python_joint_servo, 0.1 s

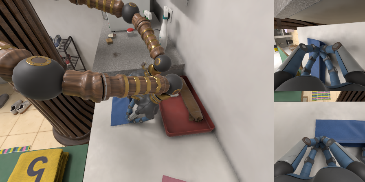R joints 13 79 -109 55 103 -106 -27, 663 -148 849, -58 -28 -76, 19 87 -46, 0, tips 0 -8 179, 12 0 183, 0 12 181, -12 3 183. L joints 21 72 -99 71 111 -96 -63, 582 29 850, -65 -11 -75, 27 89 -36, 6, tips 0 14 175, 10 -1 172, 0 -12 173, -11 2 173. Torso joints 345. Base. Camera 834 -444 1419, -26 62 -74, 94 33 -5
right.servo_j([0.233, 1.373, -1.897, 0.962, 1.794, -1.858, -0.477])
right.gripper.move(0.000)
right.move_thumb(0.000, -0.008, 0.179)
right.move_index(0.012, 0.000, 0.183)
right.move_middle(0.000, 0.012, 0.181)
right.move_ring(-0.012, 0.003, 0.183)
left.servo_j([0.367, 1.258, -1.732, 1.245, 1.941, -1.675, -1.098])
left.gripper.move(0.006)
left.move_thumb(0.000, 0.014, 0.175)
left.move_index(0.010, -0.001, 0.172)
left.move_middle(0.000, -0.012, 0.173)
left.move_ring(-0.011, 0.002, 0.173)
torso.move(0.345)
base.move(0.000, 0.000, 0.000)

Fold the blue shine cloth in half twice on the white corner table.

right.servo_j([0.238, 1.375, -1.896, 0.972, 1.795, -1.859, -0.472])
right.gripper.move(0.025)
right.move_thumb(0.000, -0.026, 0.180)
right.move_index(0.030, 0.000, 0.180)
right.move_middle(0.001, 0.024, 0.178)
right.move_ring(-0.026, -0.001, 0.177)
left.servo_j([0.369, 1.259, -1.731, 1.251, 1.942, -1.678, -1.093])
left.gripper.move(0.000)
left.move_thumb(0.000, 0.013, 0.175)
left.move_index(0.009, 0.000, 0.173)
left.move_middle(0.000, -0.009, 0.172)
left.move_ring(-0.009, 0.000, 0.173)
